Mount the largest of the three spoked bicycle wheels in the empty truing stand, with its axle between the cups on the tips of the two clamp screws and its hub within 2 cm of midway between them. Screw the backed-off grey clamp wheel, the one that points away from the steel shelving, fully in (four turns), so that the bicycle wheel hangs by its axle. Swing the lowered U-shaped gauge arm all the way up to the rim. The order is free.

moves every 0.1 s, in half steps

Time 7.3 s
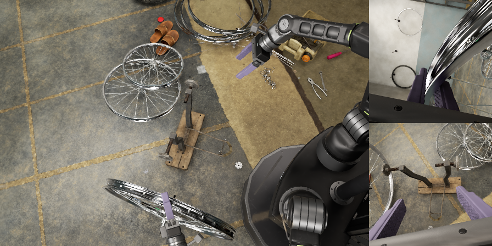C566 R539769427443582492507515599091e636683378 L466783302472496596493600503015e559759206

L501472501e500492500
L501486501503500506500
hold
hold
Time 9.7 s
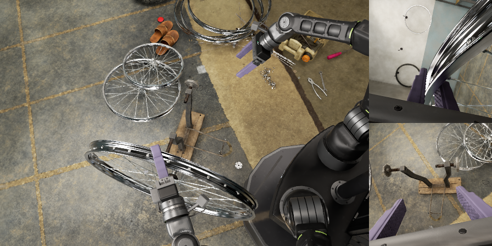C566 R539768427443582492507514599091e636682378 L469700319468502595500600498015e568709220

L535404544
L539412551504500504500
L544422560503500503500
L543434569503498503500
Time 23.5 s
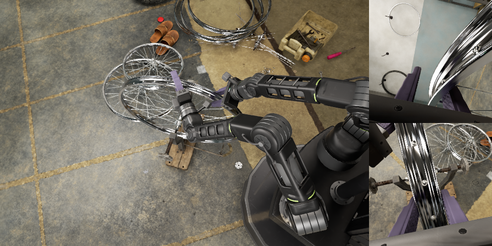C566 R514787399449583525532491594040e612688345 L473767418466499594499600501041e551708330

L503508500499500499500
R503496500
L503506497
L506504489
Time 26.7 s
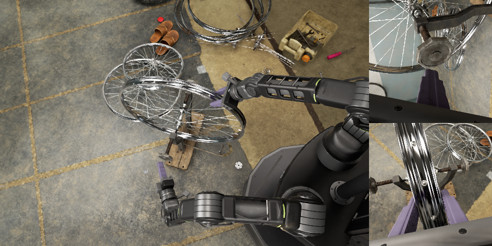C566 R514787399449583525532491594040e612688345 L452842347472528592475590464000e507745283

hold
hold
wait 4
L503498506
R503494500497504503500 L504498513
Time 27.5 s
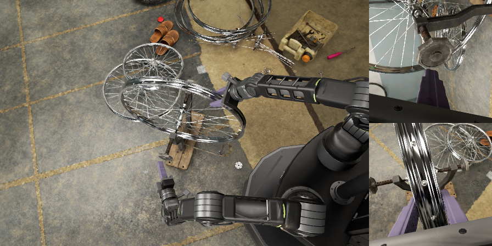C566 R514787399449583525532491594040e612688345 L452842348472528592475590464000e507745283

R501494501494506503500 L509498522499500499500
R500494503494508503500 L510496526
R501494501494508503500 L507496523
L506498516
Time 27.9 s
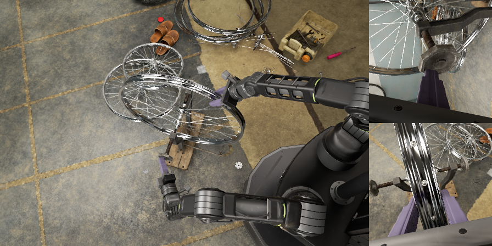C566 R514787400450583524535494593040e612689345 L454842353472529591476590464000e507744286

R503496500497504503500
hold
hold
hold
L510498499500500500500
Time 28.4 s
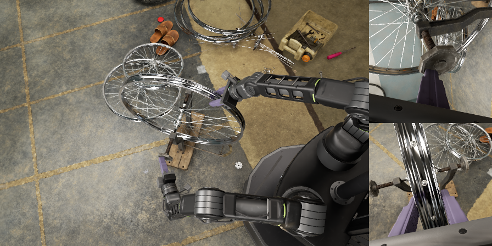C566 R514787400450583524536494593040e612689345 L454842353472529591476590464000e507744286

L517502495
L527512491
L532522490
L523530493
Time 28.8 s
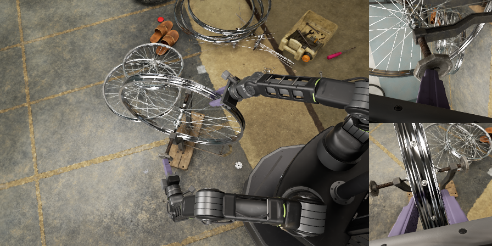C566 R514787400450583524536494593040e612689345 L459845351471529591476590464000e507745285

L512534495
L497536500
L484534503
L476526509
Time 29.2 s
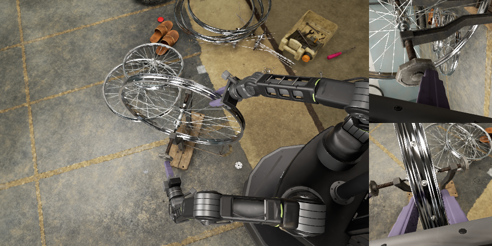C566 R514787400450583524536494593040e612689345 L458853351472529591476590464000e506753285

L467514511
L463498510
L464486511
L471474510
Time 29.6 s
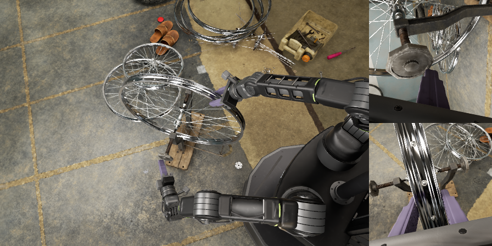C566 R514787400450583524536494593040e612689345 L450854354472529591476590464000e506757287

L481466506
L491458502
L504458499
L519462494
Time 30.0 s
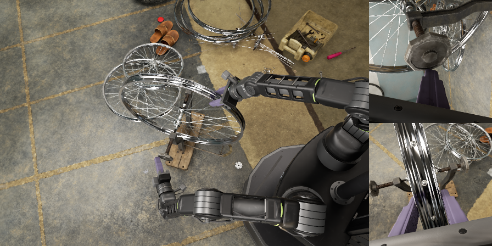C566 R514787400450583524536494593040e612689345 L448846354472529591476590464000e506751287

L530470492
L536482492
L539496489
L536510489
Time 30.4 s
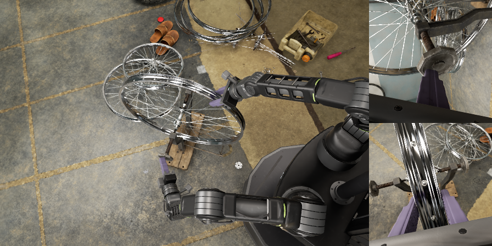C566 R514787400450583524536494593040e612689345 L456843352471530591476590463000e507744285

L530522492
L520532495
L510536496
L496536501
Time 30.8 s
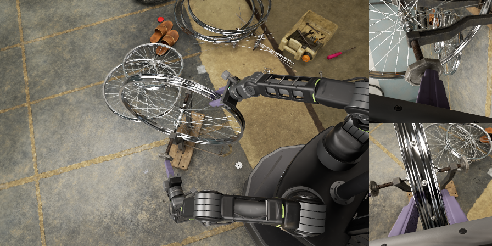C566 R514787400450583524536494593040e612689345 L460849351472529591476590464000e506749284

L483532505
L473522509
L467512511
L464498511
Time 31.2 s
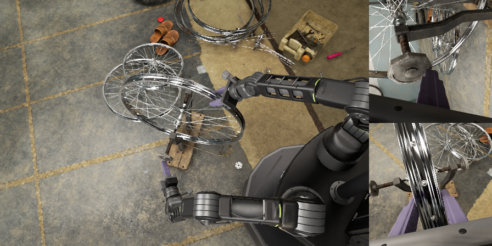C566 R514787400450583524536494593040e612689345 L454855353472529591476590464000e506757286

L466484510
L473472509
L481464506
L494458503
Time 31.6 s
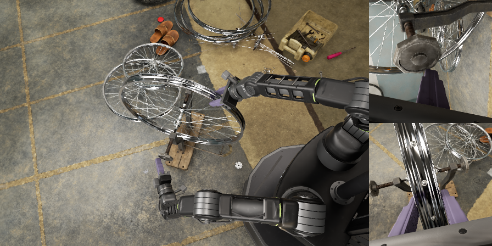C566 R514787400450583524536494593040e612689345 L448850354472529591476590464000e506755287

L507458499
L522464494
L527472491
L520484495
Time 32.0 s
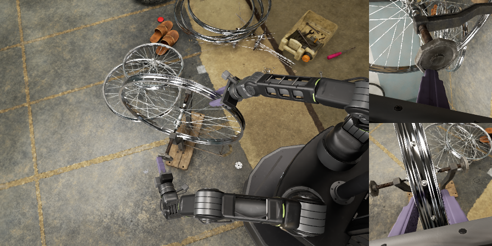C566 R514787400450583524536494593040e612689345 L451843353471530591476590463000e507746285

hold
hold
hold
L503496500
L509496498
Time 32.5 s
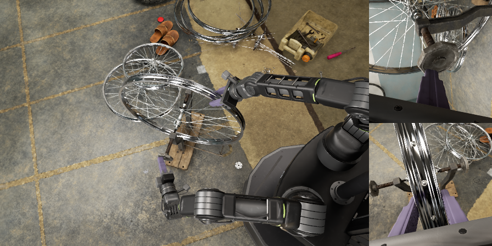C566 R514787400450583524536494593040e612689345 L452842353472529591476590464000e507745285

L517496495
L527504491
L534512490
L530524492
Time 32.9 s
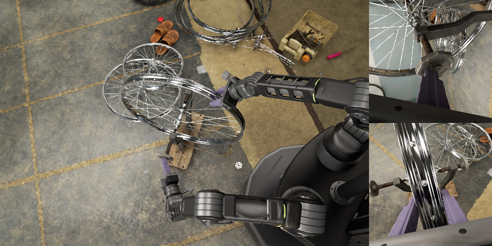C566 R514787400450583524536494593040e612689345 L458844351471529591476590464000e507744284

L520534495
L506538497
L493536501
L480530508
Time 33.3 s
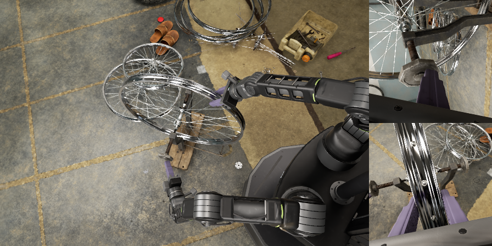C566 R514787400450583524536494593040e612689345 L459852351472529591476590464000e506752284

L471522510
L464508511
L464494511
L467480511
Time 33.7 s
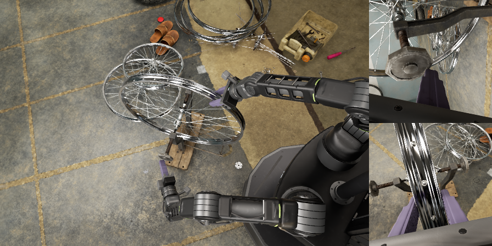C566 R514787400450583524535494593040e612689345 L452855353472529591476590464000e506758286

L473468509
L486460505
L499456501
L513460496
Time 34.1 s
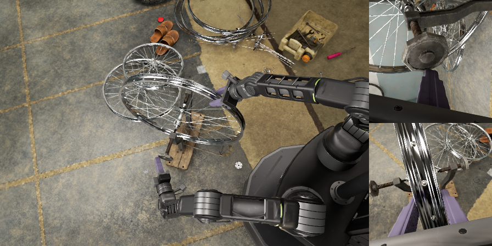C566 R514787400450583524536494593040e612689345 L448847355472529591476590464000e506752286

L526466493
L534478490
L539490489
L539506489
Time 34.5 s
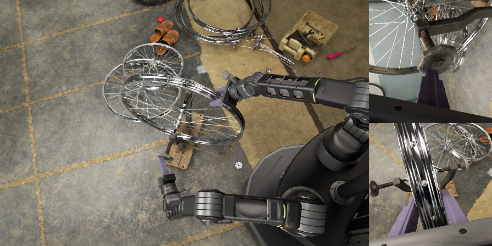C566 R514787400450583524536494593040e612689345 L455842352471530591476590463000e507744284

L534518490
L526530493
L514536495
L500536500
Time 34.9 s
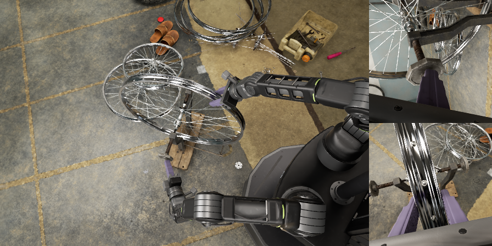C566 R514787400450583524536494593040e612689345 L460849351472529591476590464000e506748284

L486534505
L473526509
L467514511
L464500511
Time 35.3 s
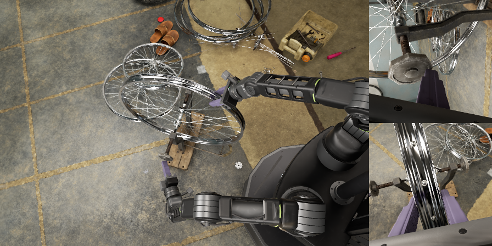C566 R514787400450583524535494593040e612689345 L455855352472529591476590464000e506757285

L464488511
L470474508
L480464508
L491456502
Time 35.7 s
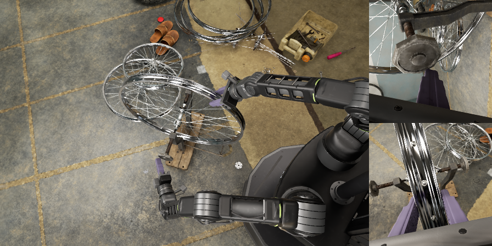C566 R514787400450583524536494593040e612689345 L448850354472529591476590464000e506755286

L507456499
L522462494
L530472492
L536486489
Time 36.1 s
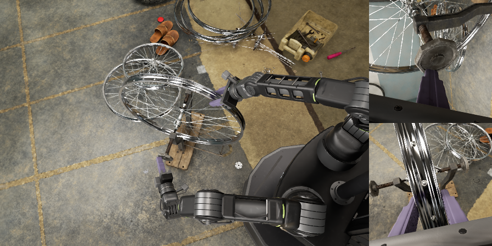C566 R514787400449583524536494593040e612689345 L451843353471530591476590463000e507746285

L539498489
L536512489
L532524490
L520534495
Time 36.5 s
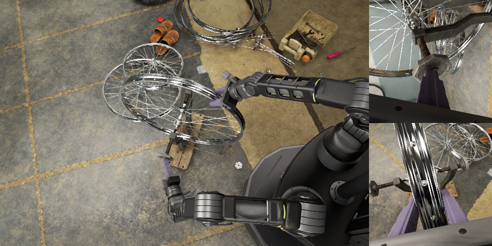C566 R514787400450583524536494593040e612689345 L459845351471529591476590463000e507746283

L507538499
L491536502
L478530506
L470520508
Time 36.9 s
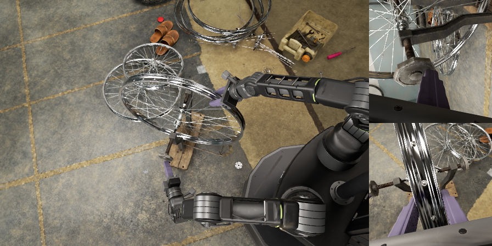C566 R514787400450583524535494593040e612689345 L457854351472529591476590464000e506754284

L464508511
L464492511
L467480511
L474468507
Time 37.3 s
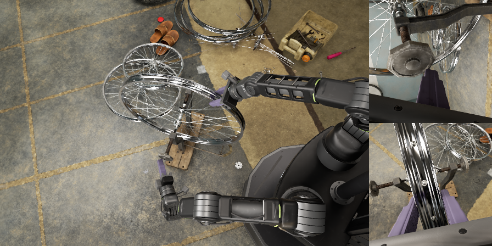C566 R514787400449583524535494593040e612689345 L450853354472529591476590464000e506757286

L486460505
L501456501
L514458498
L526468493
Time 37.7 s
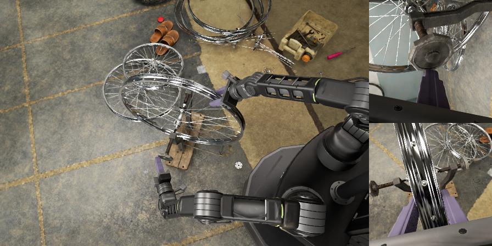C566 R514787400449583524536494593040e612689345 L449845354471530591476590463000e506749285

L534478490
L539490489
L539504489
L533520489
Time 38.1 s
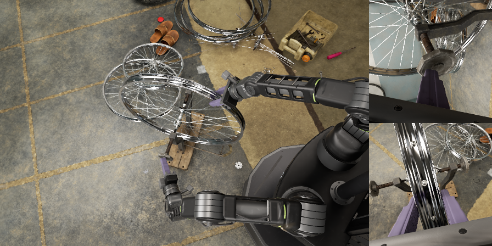C566 R514787400449583524536494593040e612689345 L457843352471529591476590463000e507744283

L526530493
L513536496
L499538501
L484534503
